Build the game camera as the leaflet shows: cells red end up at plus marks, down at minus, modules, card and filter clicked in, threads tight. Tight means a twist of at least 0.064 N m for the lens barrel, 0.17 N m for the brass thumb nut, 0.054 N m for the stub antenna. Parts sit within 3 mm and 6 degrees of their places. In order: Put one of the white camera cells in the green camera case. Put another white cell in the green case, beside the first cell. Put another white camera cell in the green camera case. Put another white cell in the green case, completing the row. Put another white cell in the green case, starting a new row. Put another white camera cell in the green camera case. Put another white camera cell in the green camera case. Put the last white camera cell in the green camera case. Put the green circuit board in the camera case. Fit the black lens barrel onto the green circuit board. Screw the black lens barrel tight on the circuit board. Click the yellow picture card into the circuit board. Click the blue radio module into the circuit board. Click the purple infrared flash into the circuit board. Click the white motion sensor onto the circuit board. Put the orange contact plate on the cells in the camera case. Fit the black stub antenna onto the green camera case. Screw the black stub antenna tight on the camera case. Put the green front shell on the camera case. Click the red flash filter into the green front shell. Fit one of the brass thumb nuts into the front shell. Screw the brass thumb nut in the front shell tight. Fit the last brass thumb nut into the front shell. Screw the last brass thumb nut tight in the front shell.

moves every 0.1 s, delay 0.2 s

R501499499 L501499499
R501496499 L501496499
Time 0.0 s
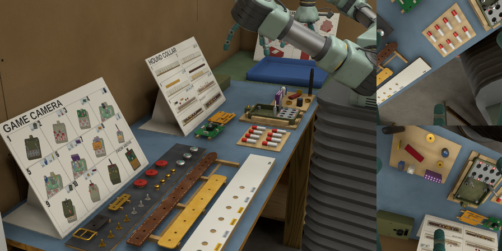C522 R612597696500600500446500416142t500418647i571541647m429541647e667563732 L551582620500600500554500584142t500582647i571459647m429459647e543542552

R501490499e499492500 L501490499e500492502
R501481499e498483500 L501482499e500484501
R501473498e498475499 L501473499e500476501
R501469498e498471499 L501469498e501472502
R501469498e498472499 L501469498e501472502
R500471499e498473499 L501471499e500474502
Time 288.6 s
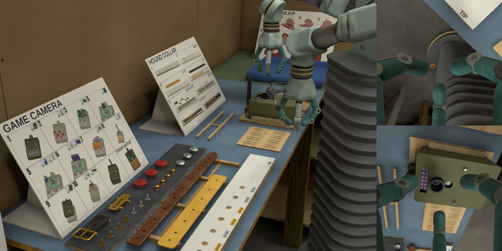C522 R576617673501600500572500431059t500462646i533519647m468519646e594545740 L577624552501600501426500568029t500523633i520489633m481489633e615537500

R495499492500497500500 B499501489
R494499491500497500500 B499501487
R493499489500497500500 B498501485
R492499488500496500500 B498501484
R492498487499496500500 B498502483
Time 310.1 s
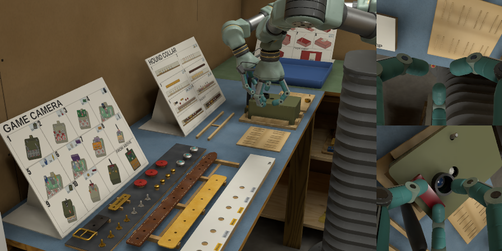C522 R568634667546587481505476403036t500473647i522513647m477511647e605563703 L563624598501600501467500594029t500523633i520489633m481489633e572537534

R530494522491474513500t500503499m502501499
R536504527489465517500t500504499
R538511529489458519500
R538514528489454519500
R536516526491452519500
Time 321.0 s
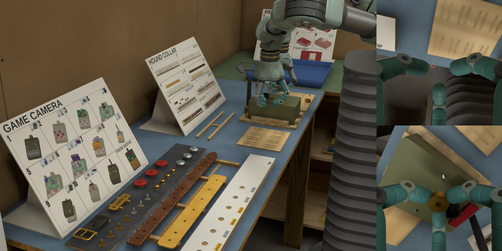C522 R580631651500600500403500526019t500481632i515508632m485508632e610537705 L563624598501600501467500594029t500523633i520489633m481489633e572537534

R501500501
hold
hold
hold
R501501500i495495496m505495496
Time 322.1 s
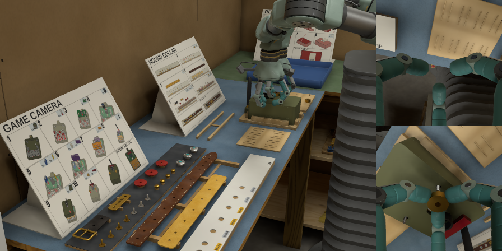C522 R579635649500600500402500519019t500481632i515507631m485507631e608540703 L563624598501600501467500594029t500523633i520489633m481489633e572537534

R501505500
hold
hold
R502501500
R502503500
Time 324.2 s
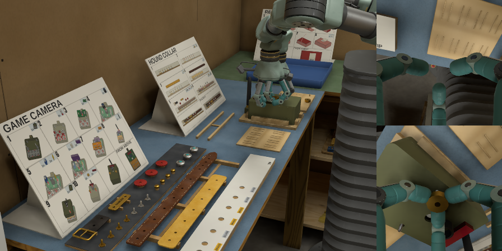C522 R579639650500600500402500519019t500481632i515507631m485507631e608543703 L563624598501600501467500594029t500523633i520489633m481489633e572537534

R501499498
Ri495497497m505497498
R502499498
R503499498
R503499499
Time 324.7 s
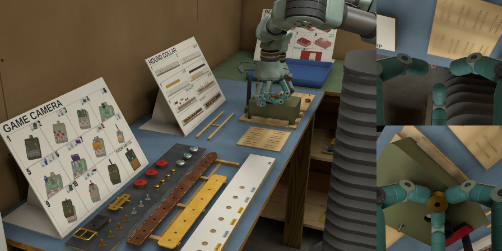C522 R579639650500600500402500519019t500481632i515507631m485507631e607544703 L563624598501600500467500594029t500523633i520489633m481489633e572537534

R503499499
R503499500
R504499501
hold
R503499502
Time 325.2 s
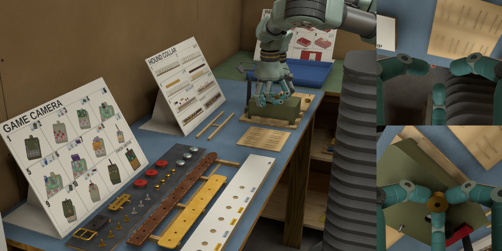C522 R579639650500600500402500519019t500481632i515508631m485507631e607543703 L563624598501600500467500594029t500523633i520489633m481489633e572537534

R502499502
R501499502
R500500502
hold
R500499501t500506497i496495498
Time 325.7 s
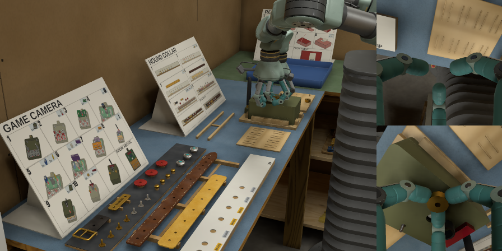C522 R579639650500600500402500519019t500481632i515508631m485507632e608543703 L563624598501600501467500594029t500523633i520489633m481489633e572537534

hold
R501499499
hold
hold
hold
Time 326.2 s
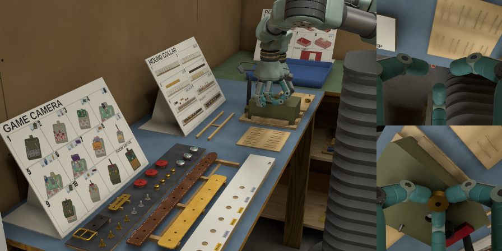C522 R579639650500600500402500519019t500481632i516507632m485508632e607544703 L563624598501600501467500594029t500523633i520489633m481489633e572537534

R502499500500503500500
R502499500500510500500
R503500500500520500500
R503500500500533500500
R503500500500544500500
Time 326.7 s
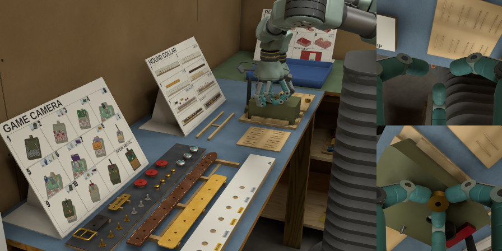C522 R579640650500600500403500526019t500481632i516507632m485508632e607544703 L563624598501600501467500594029t500523633i520489633m481489633e572537534

R502500500500551500500
R502500500500553500500i494496496m505495497
R502500499500554500500
R502500499500554500500
R501499499500554500500
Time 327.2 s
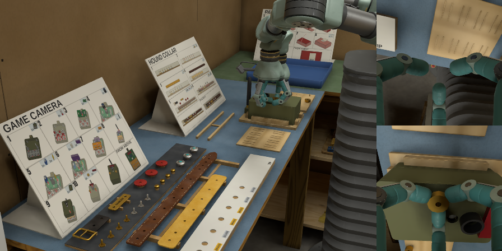C522 R579640650500600500436500576019t500481632i516507632m485508632e607546704 L563624598501600500467500594029t500523633i520489633m481489633e572537534

R501499499500553500500
R501499499500553500500
R501500499500553500500
R501499499500554500500
R501499500501554500500
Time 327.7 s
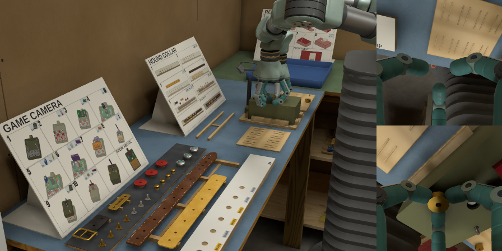C522 R580640650500600500520500598019t500482632i515508632m484508632e607549706 L563624598501600500467500594029t500523633i520489633m481489633e572537534

R500499499501554500500
R500499499500553500500
R500500500500553500500
R500500500500553500500
R500500500501554500500
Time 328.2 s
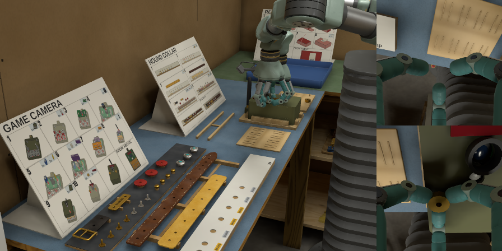C522 R580641650501600500585500552019t500482632i515508632m485508632e608553708 L563624598501600501467500594029t500523633i520489633m481489633e572537534

R500499500501554500500
R500499500500554500500
R500500501500554500500m506495496
R500500501500554500500
R500500501501554500500
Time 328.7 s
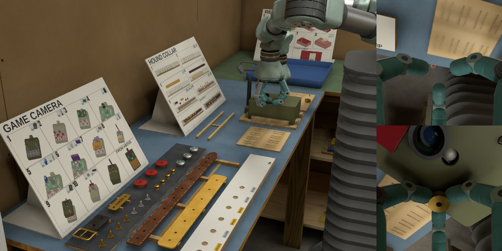C522 R580641650501600500596499473019t500482632i516508632m485508632e608558709 L563624598501600501467500594029t500523633i520489633m481489633e572537534

R500500501501553500500
R501500501500553500500
R501499501500554500500
R501500501500554500500
R501500501500554500500
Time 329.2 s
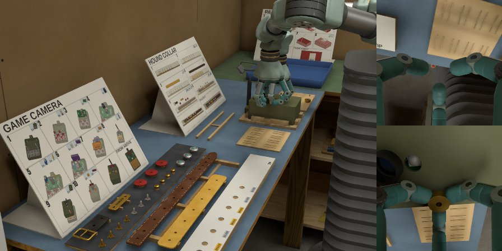C522 R580641649500600500546499411019t500482632i516507632m485508632e608564711 L563624598501600501467500594029t500523633i520489633m481489633e572537534

R501500501500554500500
R502500501500554500500
R502499501500552499500
R502499501500547499500
R502500501500539500500
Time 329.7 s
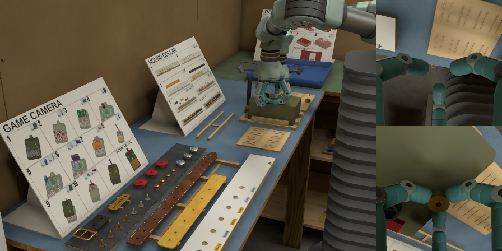C522 R579641650500600499466499406019t500482632i516507632m485508632e609570712 L563624598501600501467500594029t500523633i520489633m481489633e572537534

R502500501501524500500
R502499501500511500500
R502499500t500504498i493496496m505494496
hold
hold
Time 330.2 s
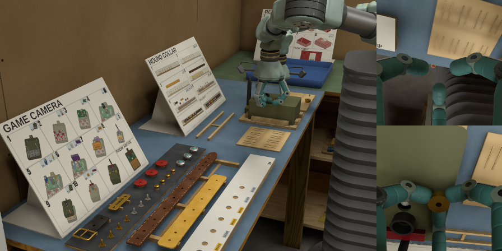C522 R579641650501600500430500429019t500482632i516507632m485508632e610575713 L563624598501600501467500594029t500523633i520489633m481489633e572537534

Rt500503498i496497497m504496497
R502499501500498500500t500501500i499499500m501499500
R502499501501493501500t500499500i501500500m499501500
R502498501501484501500t500498500i502501500m498501500
R502497501501466501500t500498500
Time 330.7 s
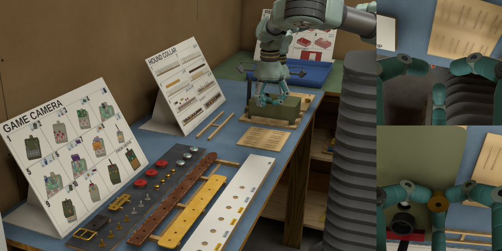C522 R579641650501600499431500428020t500481632i516508632m484508632e610575713 L563624598501600501467500594029t500523633i520489633m481489633e572537534

R501496501500447501500
R500496501500435500500i501500500
R500496501500431500500
R501497500500430500500
R501498500500429500500
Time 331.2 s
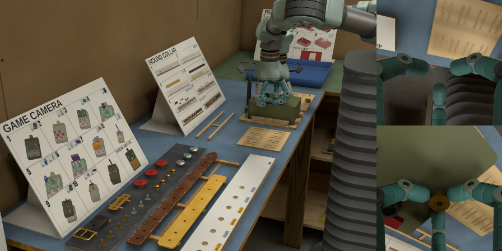C522 R579640650500600500490500401024t500479632i518509632m483509632e609569712 L563624598501600500467500594029t500523633i520489633m481489633e572537534

R501498501500429500500
R501499501500429500500m499501500
R502499501500430500500i500501500
R502498500500430500500
R501498500500430500500m500501500
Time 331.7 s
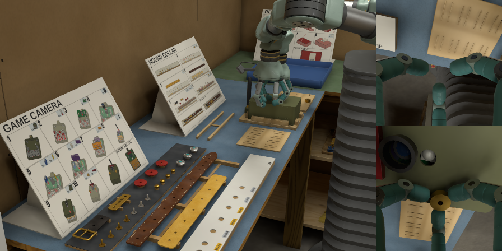C522 R579640650500600500583500444025t500479632i519509632m482509632e608561711 L563624598501600501467500594029t500523633i520489633m481489633e572537534

R501498500500429500500
R501499501500429500500
R502499501500429500500
R502499501500430500500
R502498500500430500500
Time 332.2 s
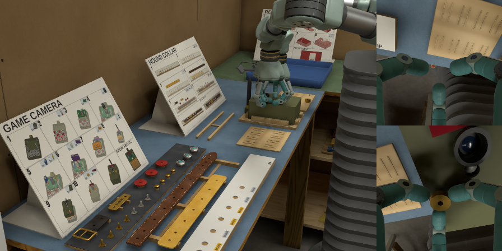C522 R579640650500600501589500546026t500479632i519510632m482510632e608554708 L563624598501600501467500594029t500523633i520489633m481489633e572537534

R501499501500430500500
R501499501500429500500
R501499501500429500500
R501498500500429500500
R502498500500429500500
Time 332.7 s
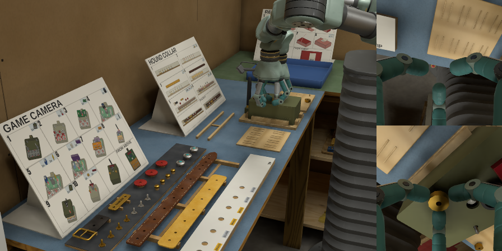C522 R579640650500600500501500600026t500479632i519510632m482510632e607549706 L563624598501600501467500594029t500523633i520489633m481489633e572537534

R502499500500429500500
R502499501500430500500
R501499501500430500500
R501499501500430500500
R501499501500429500500
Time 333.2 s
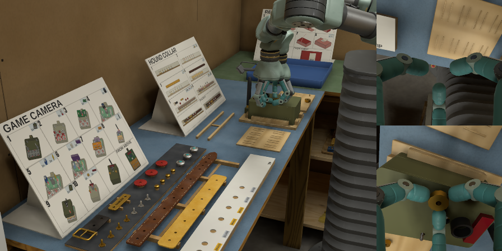C522 R579640650499600500412499548026t500479632i519510632m482510632e607545704 L563624598501600501467500594029t500523633i520489633m481489633e572537534

R501498501500429500500
R501498500500432500500t500504500i496498500m503498500
R502499500500449500500m504498500
R502499500500468500500t500500501i496498500
Ri500501500m504498500
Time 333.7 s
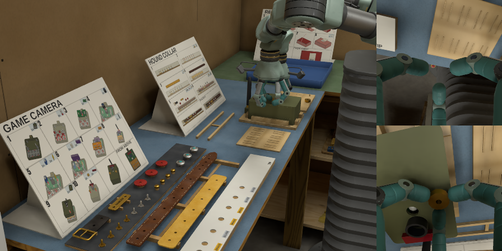C522 R579640650500600500415500448024t500480632i517509632m483510632e607543702 L563624598501600501467500594029t500523633i520489633m481489633e572537534

R501499500500495500500t500502498i496497497m504498497
Rt500507496i492495494m508496494
hold
hold
Rm507497496
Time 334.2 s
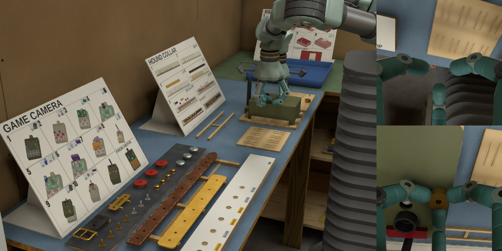C522 R579640650500600500426500432019t500481632i515509632m485508631e607542702 L563624598501600500467500594029t500523633i520489633m481489633e572537534

hold
R502498501i492495495
hold
R503498500
Rt500506497i491495495
Rm508496495
Ri491494494
Rt500507496i490494493m510495494
R502498501500510500500i489493492m510494493
R502499501500527500500
R502499501500543501500
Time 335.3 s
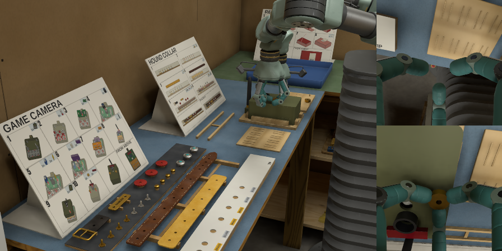C522 R579640650500600500426500433019t500482632i515509632m485508632e607542702 L563624598501600501467500594029t500523633i520489633m481489633e572537534

R502500500500551501500
R502500500500553500500
R502500500500554500500
R502500500500554500500
R502500500500554500500
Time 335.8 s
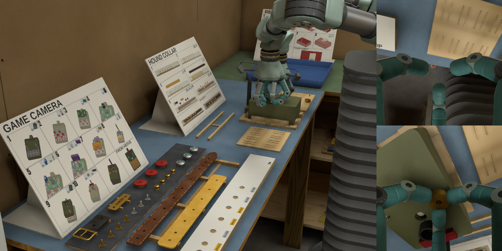C522 R579640650500600500401500484019t500482632i515509632m485508632e607544703 L563624598501600501467500594029t500523633i520489633m481489633e572537534

R501500500500553500500
R501500500500553500500
R501500500500554501500
R501500500500554501500
R501499499500554501500
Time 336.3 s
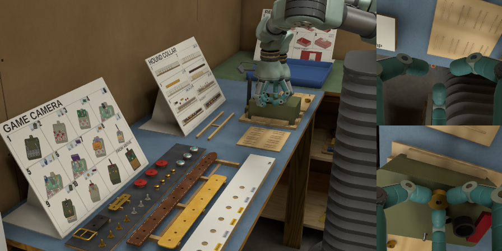C522 R580640650500600500421500561019t500482632i515509632m485508632e607546705 L563624598501600500467500594029t500523633i520489633m481489633e572537534

R501499499500553500500
R500500499500553500500
R500500500500554500500
R500500500500554500500
R500499500500554500500m511495494
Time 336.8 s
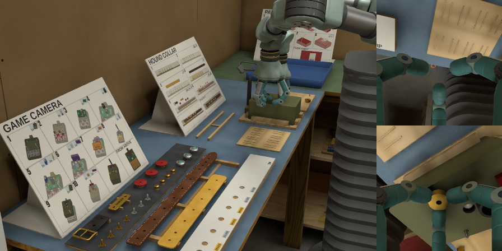C522 R580640650500600500499500600019t500482632i514510632m485508632e608549706 L563624598501600500467500594029t500523633i520489633m481489633e572537534

R500499500500554501500
R500500500500554501500
R500500500500554501500
R500500501500553500500
R500500501500553500500
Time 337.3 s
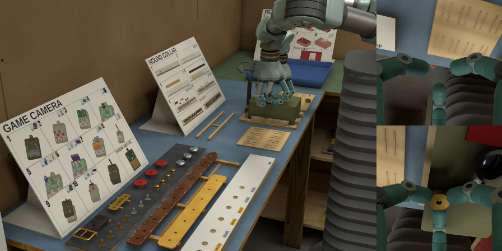C522 R580640650499600500573500568019t500482632i515509632m486509632e608553708 L563624598501600501467500594029t500523633i520489633m481489633e572537534

R500500501500554500500
R500500501500554500500
R500500501500554500500
R500500502500554500500
R500500502500554501500
